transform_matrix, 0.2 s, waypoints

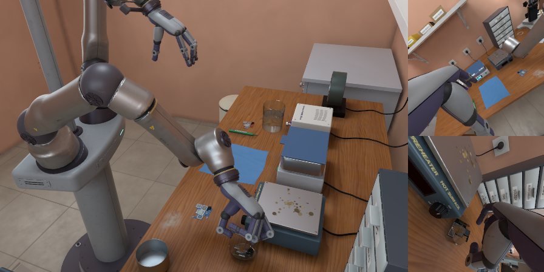R 625 -445 810, -20 -55 -81, 94 -33 0, 19, tips 17 23 116, 26 80 114, 6 36 98, -11 30 87. L 392 3 1110, 0 0 -100, -97 26 0, 106, tips 17 12 136, 28 -115 137, 6 -116 138, -18 -116 134. Camera 624 -952 1455, -12 83 -55, 99 12 -3
right matrix: 0.270 0.942 -0.196 0.625 0.767 -0.334 -0.548 -0.445 -0.582 -0.002 -0.813 0.810; gripper: 0.019; thumb: 0.017 0.023 0.116; index: 0.026 0.080 0.114; middle: 0.006 0.036 0.098; ring: -0.011 0.030 0.087
left matrix: -0.258 -0.966 -0.001 0.392 -0.966 0.258 0.000 0.003 0.000 0.001 -1.000 1.110; gripper: 0.106; thumb: 0.017 0.012 0.136; index: 0.028 -0.115 0.137; middle: 0.006 -0.116 0.138; ring: -0.018 -0.116 0.134

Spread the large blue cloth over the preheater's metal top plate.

right matrix: 0.306 0.939 -0.155 0.588 0.836 -0.343 -0.428 -0.432 -0.456 0.002 -0.890 0.865; thumb: 0.017 0.024 0.116; index: 0.025 0.080 0.114; middle: 0.005 0.037 0.099; ring: -0.011 0.031 0.088
left matrix: -0.257 -0.966 0.000 0.392 -0.966 0.257 0.000 0.003 0.000 0.000 -1.000 1.110
